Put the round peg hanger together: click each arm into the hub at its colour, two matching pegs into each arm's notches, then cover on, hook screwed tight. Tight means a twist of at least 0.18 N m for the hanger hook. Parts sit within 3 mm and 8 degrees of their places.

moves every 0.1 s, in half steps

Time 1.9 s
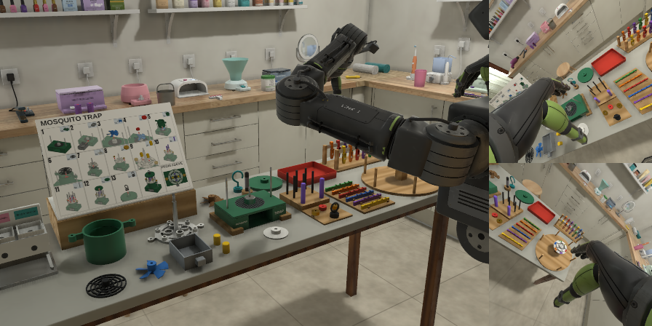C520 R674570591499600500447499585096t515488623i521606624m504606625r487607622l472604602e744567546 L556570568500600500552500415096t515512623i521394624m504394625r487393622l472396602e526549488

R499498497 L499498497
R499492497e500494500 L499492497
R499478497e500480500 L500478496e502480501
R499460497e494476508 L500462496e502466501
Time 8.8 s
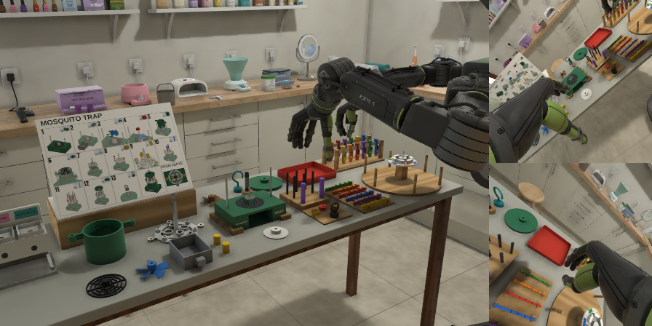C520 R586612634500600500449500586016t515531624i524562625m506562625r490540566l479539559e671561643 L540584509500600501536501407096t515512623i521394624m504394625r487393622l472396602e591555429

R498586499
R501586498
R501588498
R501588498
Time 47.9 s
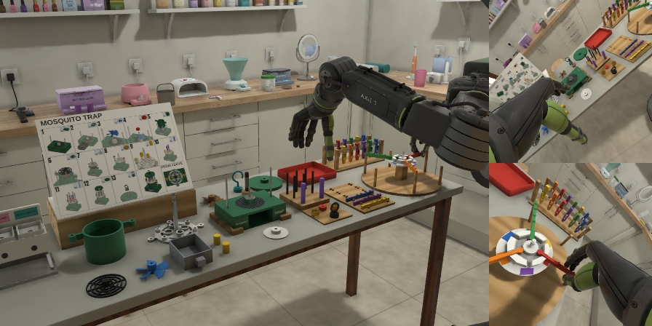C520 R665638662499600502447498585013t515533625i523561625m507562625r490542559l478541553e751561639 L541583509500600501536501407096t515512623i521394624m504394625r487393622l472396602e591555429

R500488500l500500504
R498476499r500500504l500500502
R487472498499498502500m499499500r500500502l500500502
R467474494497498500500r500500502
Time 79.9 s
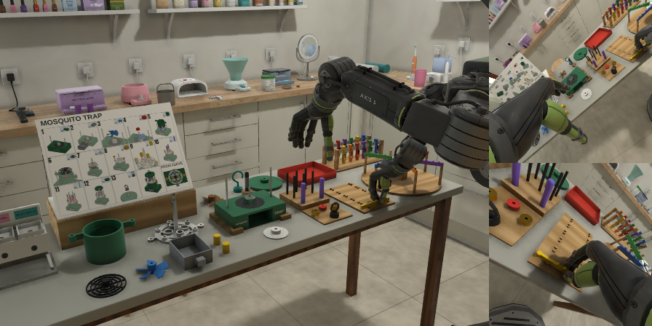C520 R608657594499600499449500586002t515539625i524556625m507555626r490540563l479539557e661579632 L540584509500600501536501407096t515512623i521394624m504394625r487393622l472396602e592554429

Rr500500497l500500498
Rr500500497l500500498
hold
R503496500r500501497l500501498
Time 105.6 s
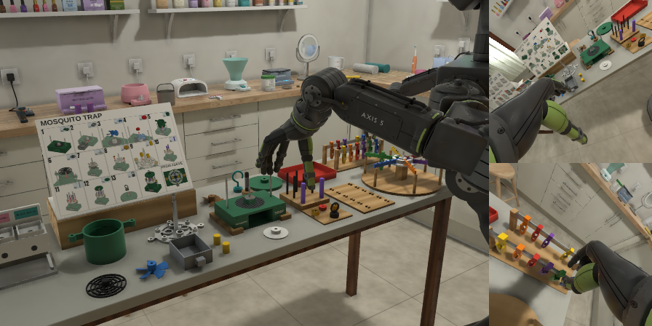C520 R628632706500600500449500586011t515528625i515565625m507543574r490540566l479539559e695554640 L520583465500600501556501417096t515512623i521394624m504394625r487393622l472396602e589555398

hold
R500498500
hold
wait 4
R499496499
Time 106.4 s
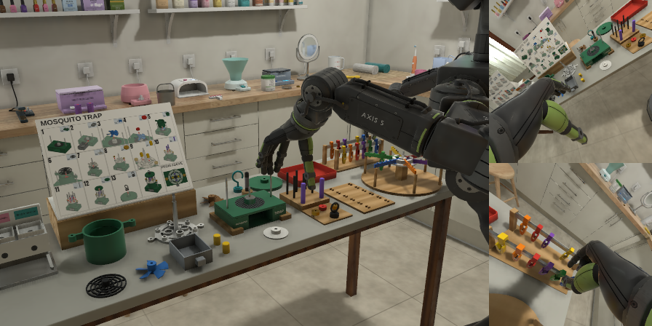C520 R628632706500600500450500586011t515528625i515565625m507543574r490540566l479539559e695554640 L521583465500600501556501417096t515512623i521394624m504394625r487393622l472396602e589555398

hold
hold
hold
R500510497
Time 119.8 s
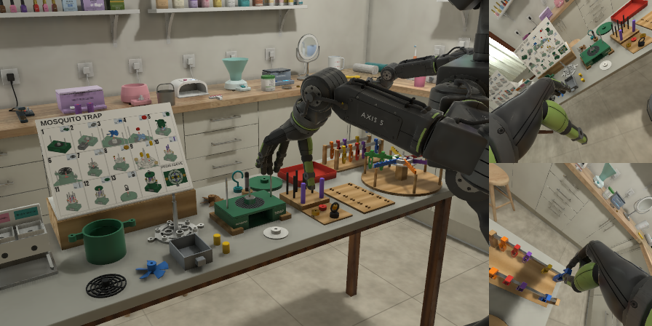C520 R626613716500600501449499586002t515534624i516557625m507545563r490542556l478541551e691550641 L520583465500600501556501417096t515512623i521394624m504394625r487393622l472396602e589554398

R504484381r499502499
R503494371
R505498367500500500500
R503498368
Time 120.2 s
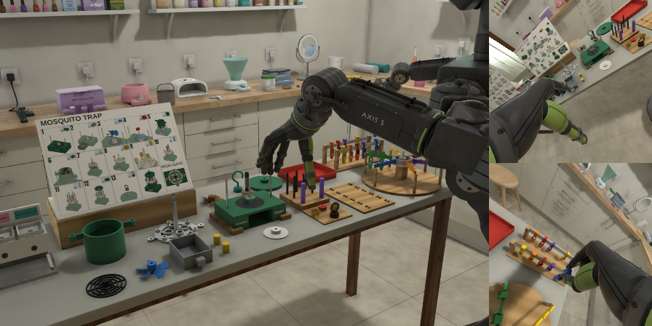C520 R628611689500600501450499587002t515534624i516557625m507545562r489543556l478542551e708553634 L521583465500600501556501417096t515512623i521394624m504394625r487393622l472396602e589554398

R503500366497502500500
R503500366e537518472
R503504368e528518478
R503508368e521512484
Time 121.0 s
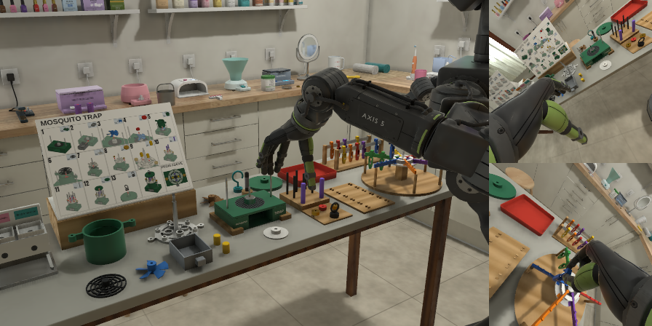C520 R629619640500600501451499587002t515534624i516557625m507545562r489543556l478542551e717557628 L521583464500600501556501417096t515512623i521394624m504394625r487393622l472396602e588555398

R500572492497500500500
R501552499
R501528501
R501510501
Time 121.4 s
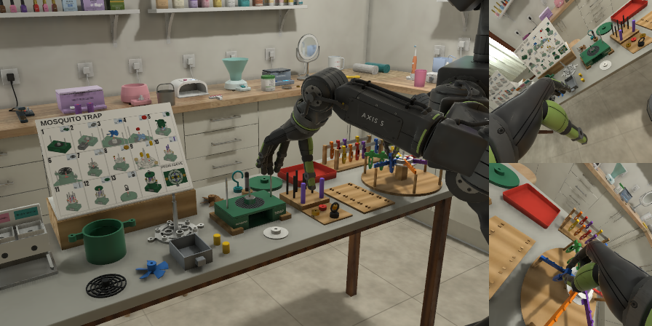C520 R629631639500600500451500587002t515534624i516557625m507545562r489543556l478542551e713556631 L521583465500600501556501417096t515512623i521394624m504394625r487393622l472396602e588555398

hold
hold
hold
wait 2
R499500501
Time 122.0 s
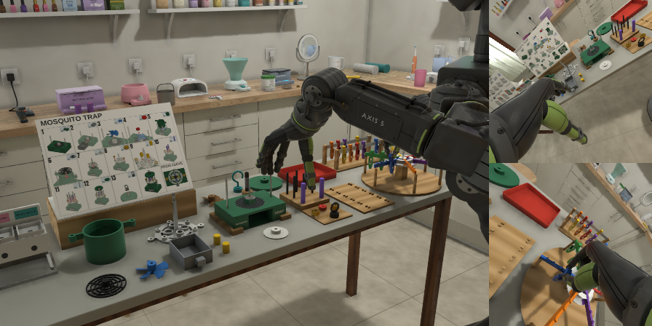C520 R630631639500600500451500587002t515534624i516557625m507545562r489543556l478542551e713556630 L521583465500600501556501417096t515512623i521394624m504394625r487393622l472396602e589555398

hold
R500500503
hold
hold
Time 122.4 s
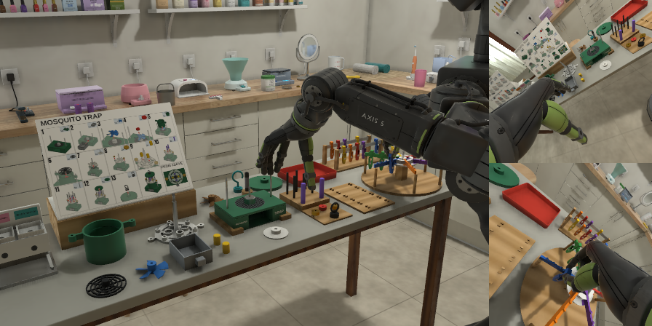C520 R629631639500600500451500587002t515534624i516557625m507545562r489543556l478542551e713556631 L521583465500600501556501417096t515512623i521394624m504394625r487393622l472396602e589555398

R496500504501502499500
R494502508503502500500
R494506511503500500500
R495510510503500500500
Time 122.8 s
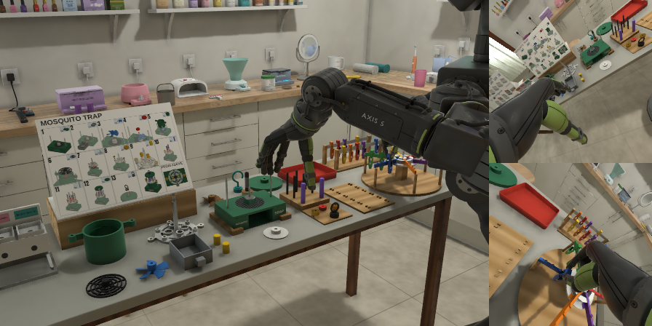C520 R628632641500600502452498588002t515534624i516557625m507545562r489543556l478542551e711556632 L521583465500600501556501417096t515512623i521394624m504394625r487393622l472396602e589555398

R497514505
R499516501
R500514500
R500512500
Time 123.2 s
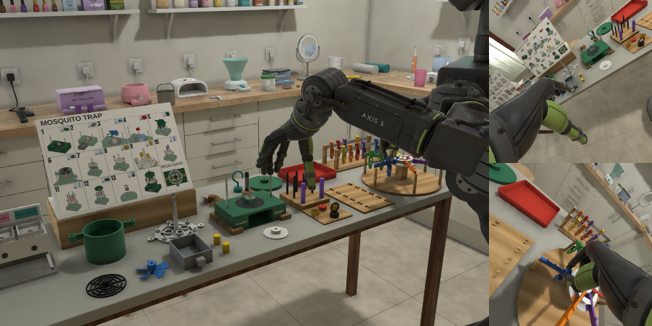C520 R628636641500600502452498588002t515534624i516557625m507545562r489543556l478542551e709556633 L521583465500600501556501417096t515512623i521394624m504394625r487393622l472396602e588555398

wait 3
Rt501508498i501492497
Rt500503499i500497499
Rt500499500i500501500
Rt500497500i500503500
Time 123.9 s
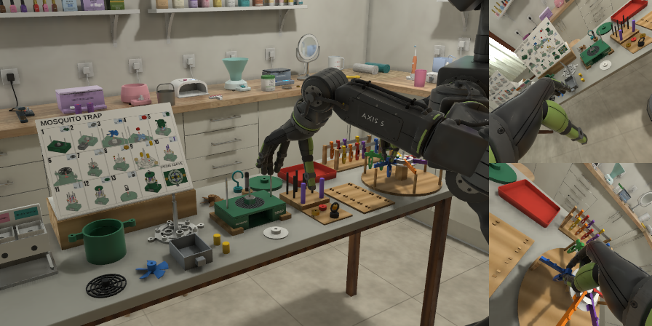C520 R628636641500600502452498588004t515533624i516559626m507545562r489543556l478542551e709556633 L521583464500600501556501417096t515512623i521394624m504394625r487393622l472396602e589555398

Rt500495500i499504500
hold
Rt500498500i499504500m500500502r500499502l500499501
Ri500503500m500497504r501496504l501497503
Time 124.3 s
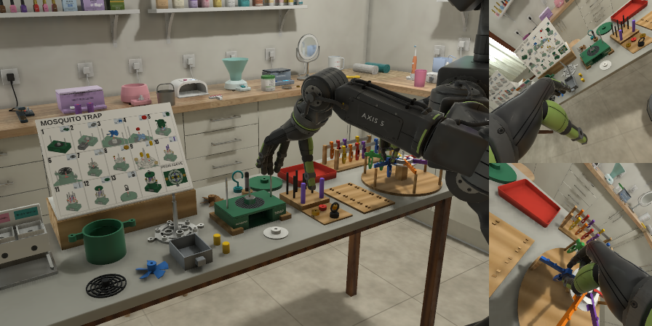C520 R628636641500600502452498588010t515529624i515563625m507545563r490543557l478541551e709556633 L521583465500600501556501417096t515512623i521394624m504394625r487393622l472396602e589555398

R500496503t500499501m500500505r500499505l501498505
R500484503m500498505r500499503
R498472504m499500507r500501505
R493474517497500500500l500500502
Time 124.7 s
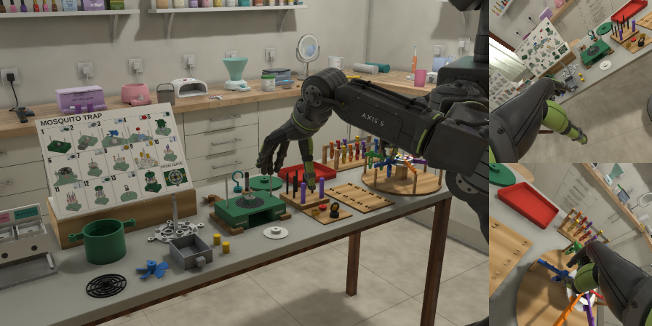C520 R628632642500600502452498588011t514528625i515565626m506543571r490541563l478539556e710556632 L521583465500600501556501417096t515512623i521394624m504394625r487393622l472396602e588555398

R487486530494500500500m500501504
R489502526r500500502l500500502
R495514512497500500500
R500520503m500500501r500499501l501500502
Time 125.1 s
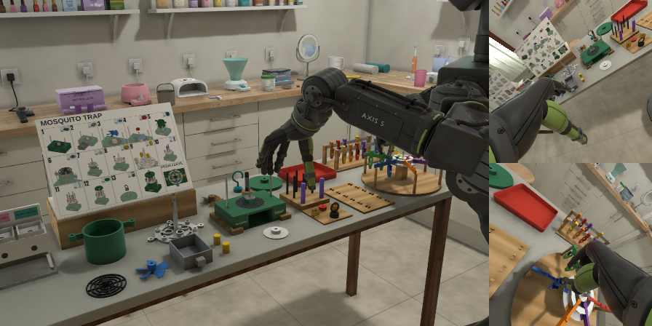C520 R626632646500600499452501588012t514527625i515565626m507544573r490541565l478539558e710556633 L521583464500600501556501417096t515512623i521394624m504394625r487393622l472396602e588555398

R503524503t501501500r500499501
R503524503t502501500
Rt503501500
Rt504501500
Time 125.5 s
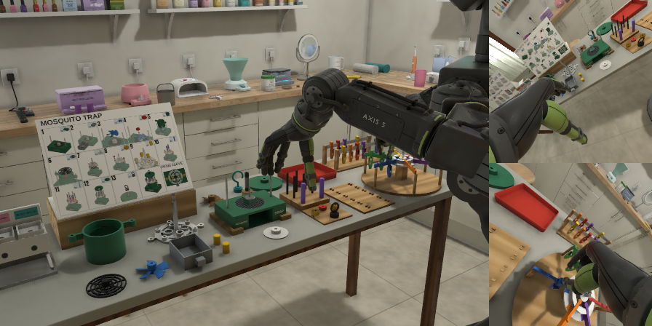C520 R626632645500600499452501588012t512527624i515565626m507543574r490540566l479539559e709556633 L521583464500600501556501417096t515512623i521394624m504394625r487393622l472396602e588555398

hold
R505520503t505502501
R505508503
R504494504t505503501
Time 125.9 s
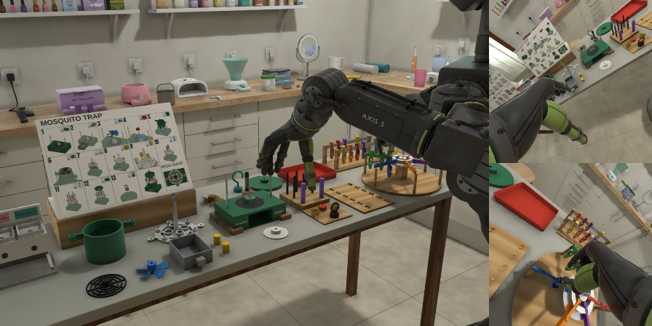C520 R626632646501600498452502588012t515528625i515565626m507543574r490540566l479539559e709556633 L521584464500600501556501417096t515512623i521394624m504394625r487393622l472396602e588555398

R502482514
R504474529t501501500
R509476559t498499500
R515484589
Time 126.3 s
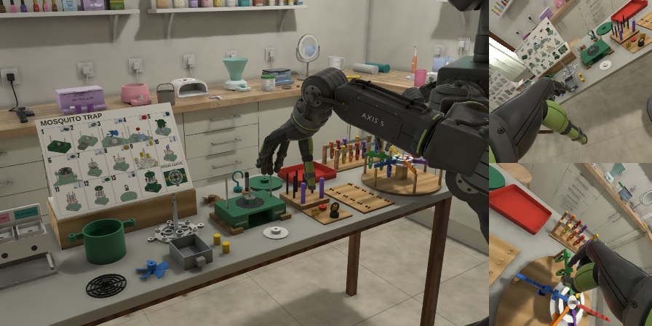C520 R627628655500600499452501588010t517529625i515565626m507543574r490540566l479539559e712556631 L521583464500600501556501417096t515512623i521394624m504394625r487393622l472396602e589555398

R519492612500498500500
R521496623
R520498624503498500500
R520498624503498500500
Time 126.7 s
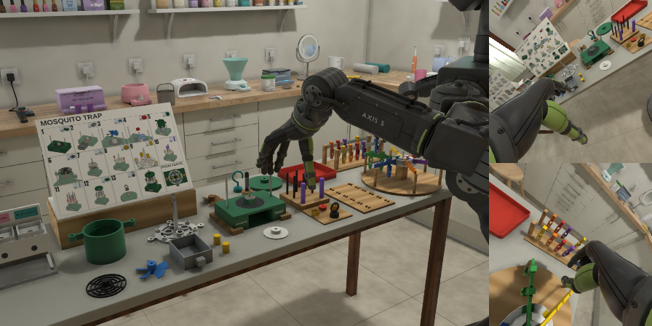C520 R632627681501600499451501587011t516529625i515565626m507543574r490540566l479539559e712555631 L521583465500600501556501417096t515512623i521394624m504394625r487393622l472396602e589555398

R520500624
R519502620501498501500
R515508604
R512514583503498500500
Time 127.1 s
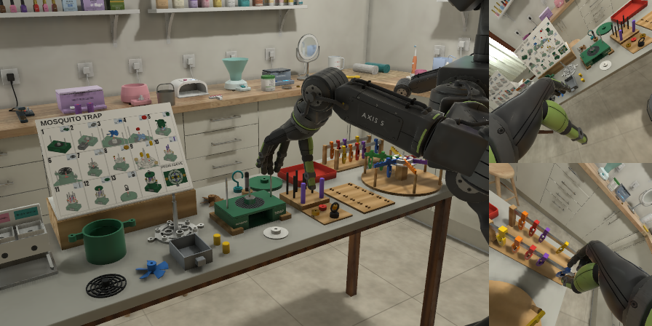C520 R635628706500600499450501586011t516529625i515565626m507543574r490540566l479539559e703555636 L521583465500600501556501417096t515512623i521394624m504394625r487393622l472396602e589555398

R509520549
R505520520
R503512503
hold
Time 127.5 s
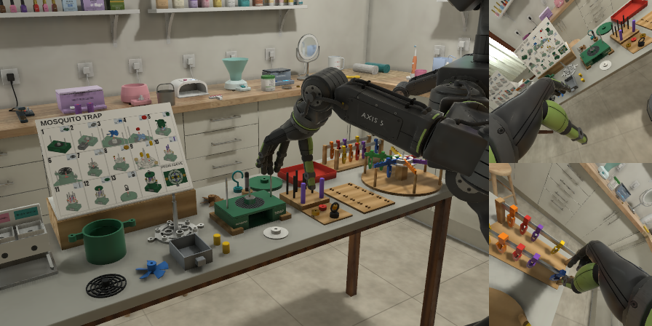C520 R636632710500600500449500586011t516529625i515565626m507543574r490540566l479539559e698555638 L521583465500600501556501417096t515512623i521394624m504394625r487393622l472396602e589555398

hold
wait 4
R499498499
hold
hold
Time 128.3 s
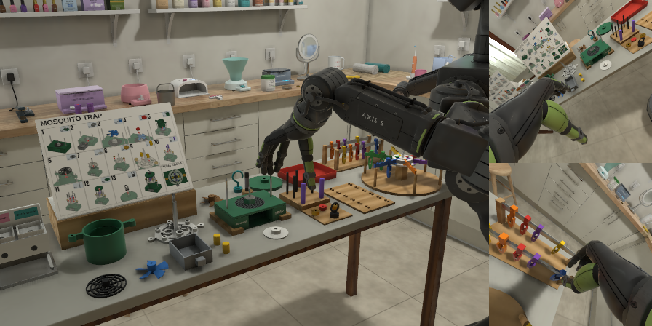C520 R636632710500600500449500586011t516529625i515565626m507543574r490540566l479539559e698555638 L521583465500600501556501417096t515512623i521394624m504394625r487393622l472396602e588555398

R499510499
R497520497
R499524499e488498505
R500522500
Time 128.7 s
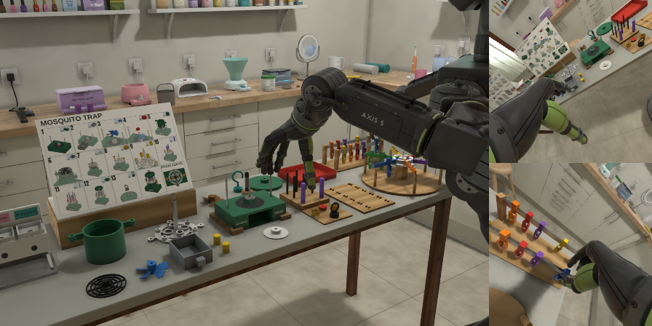C520 R636636710500600500449500586011t516529625i515565626m507543574r490540566l479539559e696556639 L521583465500600501556501417096t515512623i521394624m504394625r487393622l472396602e589555398

R500512500
hold
hold
Rt499506500i500495500
hold
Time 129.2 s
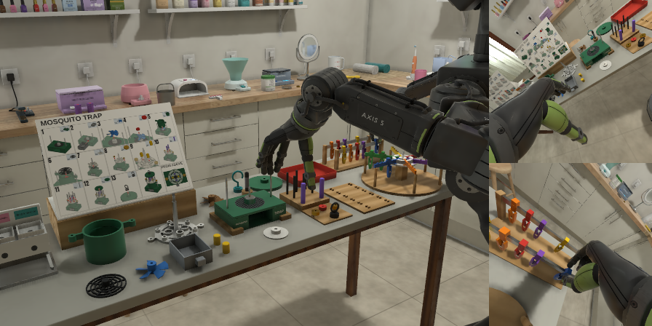C520 R636638710500600500449500586007t515531625i515563626m507543574r490540566l479539559e695556639 L521583465500600501556501417096t515512623i521394624m504394625r487393622l472396602e589555398

Rt499506500i500494500
Rt500506500i501494500
Rt500504500i500498500
Rt501505498i501495498
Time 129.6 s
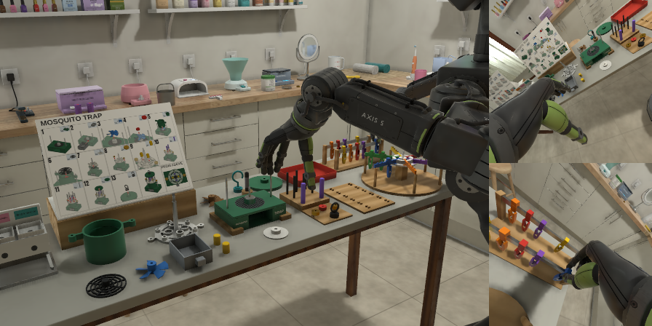C520 R636637710500600500449500586002t515535625i516560626m507543574r490540566l479539559e695556639 L521583465500600501556501417096t515512623i521394624m504394625r487393622l472396602e589555398

Rt501509496i501491496m500500497r500500497l500500498
R500500500t501512495i502487495
Ri502488496m500500497r500500497l501500497
Rm500500497r500500497
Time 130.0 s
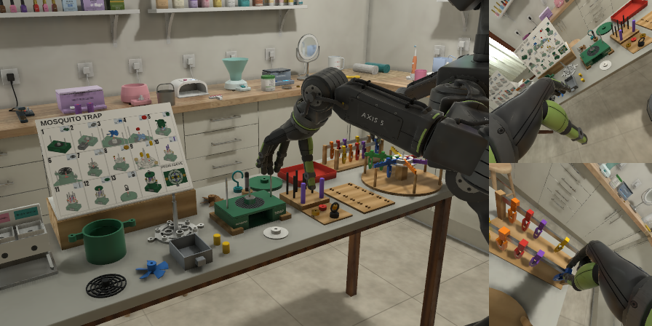C520 R636638710500600500449500586000t515536624i516559625m507544571r490540563l479539557e695556639 L521583465500600501556501417096t515512623i521394624m504394625r487393622l472396602e589555398

Rm500500497r500500497l501501498
Rm500500497r500500497l500500498
hold
R499496499m500500497r500501497l500500498
R499484499
